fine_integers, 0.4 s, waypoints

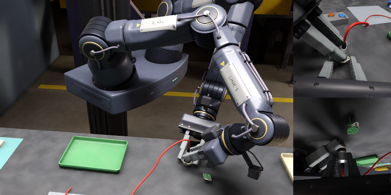R 446 -248 896, -72 -7 -70, 9 -100 1, 20. L 436 -239 867, 19 -85 -50, -98 -22 0, 33. Camera 701 -742 1405, -54 66 -52, 77 64 0
44575,-24840,89581,28504,1164,-12069,1959,43570,-23888,86735,17840,-14209,10294,3344

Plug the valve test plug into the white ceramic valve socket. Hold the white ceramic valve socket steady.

44534,-24881,90127,28539,1180,-11972,3,43557,-23906,86719,17829,-14215,10281,2345
